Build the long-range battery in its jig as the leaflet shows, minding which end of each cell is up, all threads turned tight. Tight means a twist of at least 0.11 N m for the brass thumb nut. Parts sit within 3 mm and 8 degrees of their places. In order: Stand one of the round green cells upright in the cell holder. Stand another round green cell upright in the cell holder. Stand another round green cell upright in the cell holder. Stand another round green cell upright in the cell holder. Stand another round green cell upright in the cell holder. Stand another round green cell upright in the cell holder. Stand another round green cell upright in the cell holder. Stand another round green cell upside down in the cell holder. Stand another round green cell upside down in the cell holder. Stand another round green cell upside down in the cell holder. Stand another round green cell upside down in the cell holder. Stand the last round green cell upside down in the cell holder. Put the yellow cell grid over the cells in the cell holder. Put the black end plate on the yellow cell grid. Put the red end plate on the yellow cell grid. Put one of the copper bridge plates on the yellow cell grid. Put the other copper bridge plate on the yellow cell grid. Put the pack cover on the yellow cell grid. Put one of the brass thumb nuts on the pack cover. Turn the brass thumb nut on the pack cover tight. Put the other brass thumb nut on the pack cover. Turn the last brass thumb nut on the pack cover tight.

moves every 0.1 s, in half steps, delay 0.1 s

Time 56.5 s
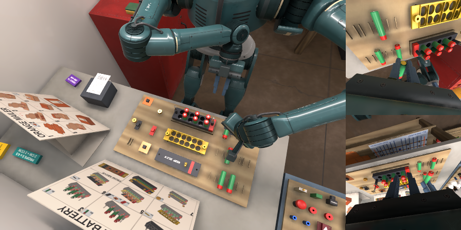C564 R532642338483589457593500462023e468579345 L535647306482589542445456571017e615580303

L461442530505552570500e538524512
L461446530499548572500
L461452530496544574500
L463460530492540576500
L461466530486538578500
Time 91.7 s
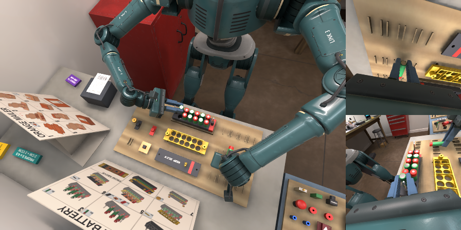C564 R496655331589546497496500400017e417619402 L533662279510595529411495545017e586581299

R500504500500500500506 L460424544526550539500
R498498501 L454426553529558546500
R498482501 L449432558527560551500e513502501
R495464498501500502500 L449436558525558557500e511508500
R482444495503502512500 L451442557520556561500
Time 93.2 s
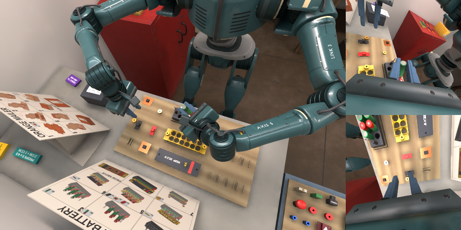C564 R447641321507600499463502407028e413590391 L494630323454539580580479556017e591607302

R452506506503504516500 L473574532495510548500
R475504507 L486572517497506528500
L494554507
L498530501
L500510500500500500500
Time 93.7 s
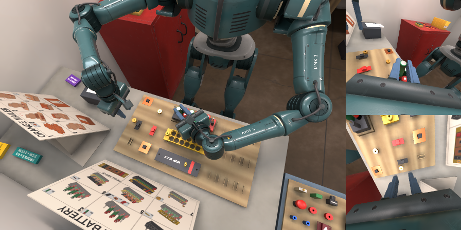C564 R441642322500600500461500408028e413590393 L491645327450529582585500552017e588620307

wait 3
L500500500
hold
hold
L501502502
L501504502
L501508502
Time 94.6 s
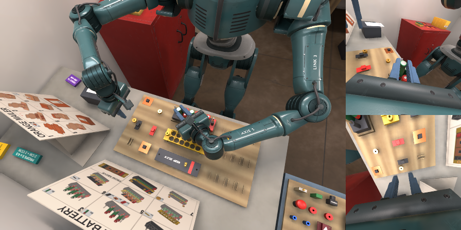C564 R441642322500600500461500408028e413590393 L491646327450529582585500552017e588620307

L500510500
L500514500
L500514500
L500516500
L500516500
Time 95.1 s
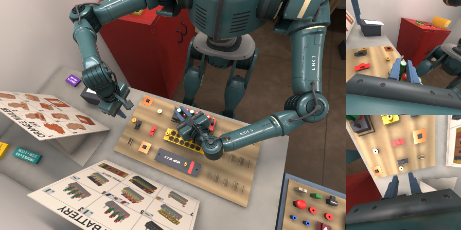C564 R441642322500600500461500408028e413590393 L491649327450529582585500552017e588622308

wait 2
L500500500
hold
L500500500498500501510
L500500500500500500506
L500500500500500500500
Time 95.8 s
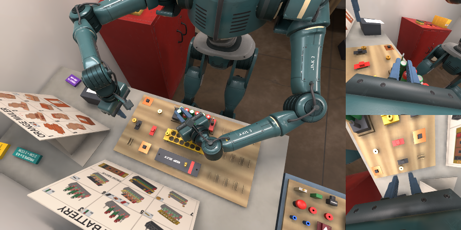C564 R441642322500600500461500408028e413590393 L491650327450529582585501552021e588622308

hold
L500498500499500498500
L501490493494498492500
L503482483487496482540
L505486467473490464540
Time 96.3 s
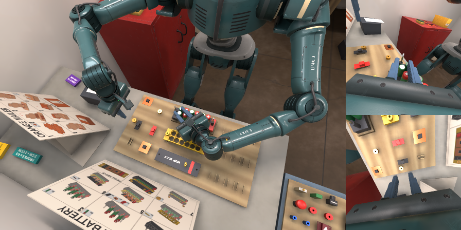C564 R441642322500600500461500408028e413590393 L491649326451534580585499553024e588618306

L508496455460486445538e491402465
L511506445453480438500e482388469
L512514442448474438500
L511520441445470439500
L511524441444468442500
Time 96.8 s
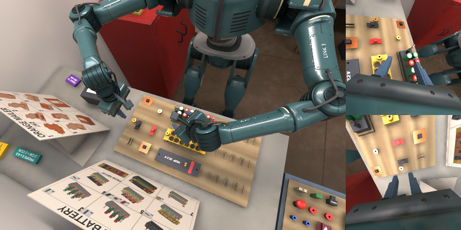C564 R441642322500600500461500408028e413590393 L493650313469581550569483571066e582592300

L510530443444466448500
L510534448446466456500
L507532462458474468500
L505528476471484480500
L501518488487492490500
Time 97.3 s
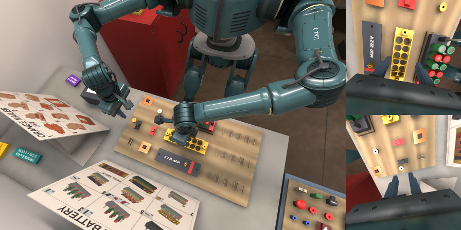C564 R441642322500600500461500408028e413590393 L496658301498600503542498591066e567580303

hold
L500502500
hold
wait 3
L503508501
L503518501500502500500
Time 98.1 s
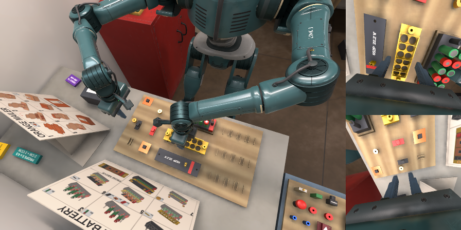C564 R441642322500600500461500408028e413590393 L496660300500600500540500592066e566581303

L503528501
L500530500
L500526500
L500520500
L500514500
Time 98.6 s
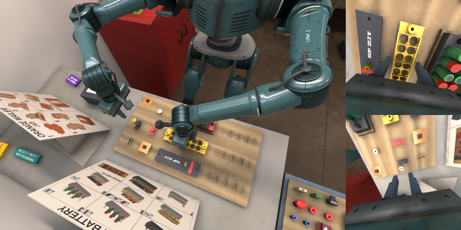C564 R441642322500600500461500408028e413590393 L496667300500600500540500591066e566585303

hold
hold
L500500500500500500460
L500500500500500500460
L500500500500500500460
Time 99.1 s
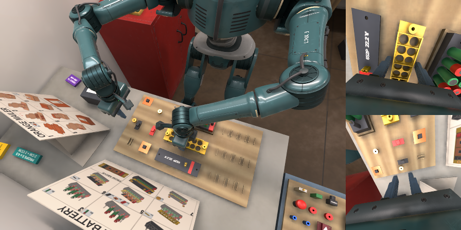C564 R441642322500600500461500408028e413590393 L496668300500600500540500591056e565585303

L500500500500500500460
L500500500500500500490
L500500500500500500490
L500500500500500500490
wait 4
L501482502
L502460505
L510434522
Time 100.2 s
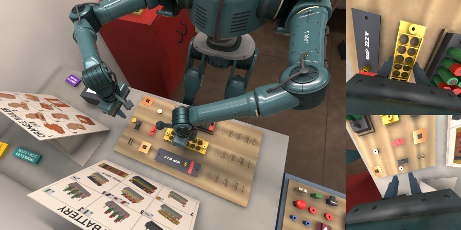C564 R441642322500600500461501408028e413590393 L496666300500600500540500591051e566583303

L516418541
L524408559e529432500
L530410572
L533432579502498499500
L532460578
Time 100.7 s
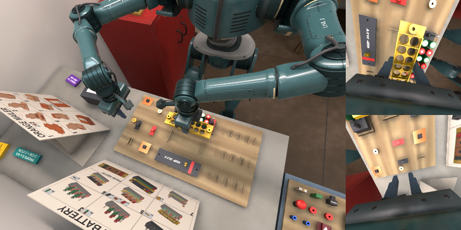C564 R441642322500600500461501408028e413590393 L502644314500600499540501591051e574567303

L523498551
L510524522
L502526505
hold
hold
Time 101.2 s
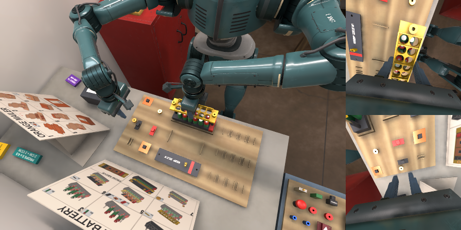C564 R441642322500600501461501408028e413590393 L506645323500600500540500592051e574567303

hold
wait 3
L500506500
L502510499500502500500
L502510499
L499508498
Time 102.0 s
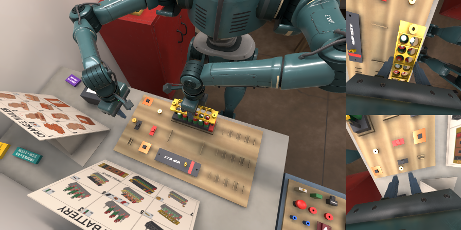C564 R441642322500600500461500408028e413590393 L506646323500600500541500591051e574568303

hold
L498502496
L497500499
L499500503
L500500504
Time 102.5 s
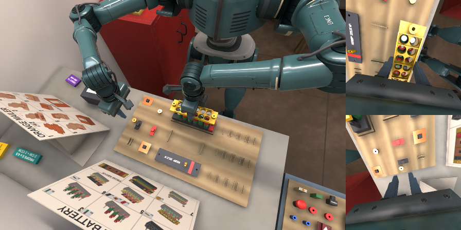C564 R441642322500600500461500408028e413590393 L506647323501600500540500592051e574569303

L503500503
L504500500500500500500
L503500497
hold
L497502497
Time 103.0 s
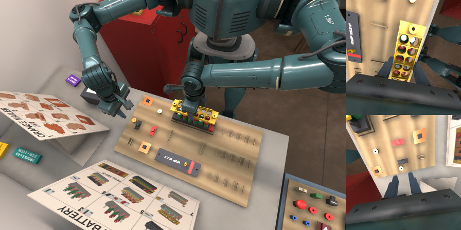C564 R441642322500600500461500408028e413590393 L506647323500600500540500591051e574569303

L497508499
L499512503
L501508502
hold
hold
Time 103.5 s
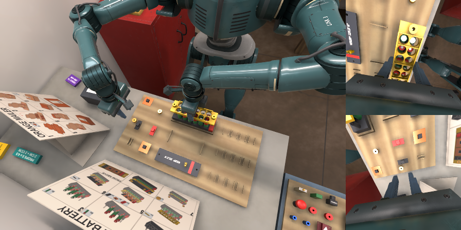C564 R441642322500600500461500408028e413590393 L506649323501600500540500591051e574570303

hold
L500510500
L500520500
L500522500
L500518500
L500516500
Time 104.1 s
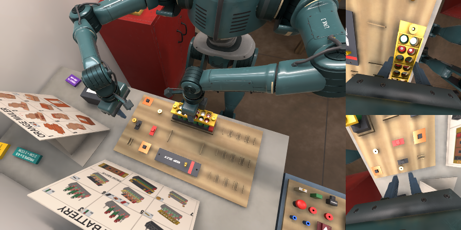C564 R441642322500600500461500408028e413590393 L506653323501600500540500591051e573572302

L500516500
L500512500
L500506500
hold
hold
R504514498e501500497 L500500500500500500512
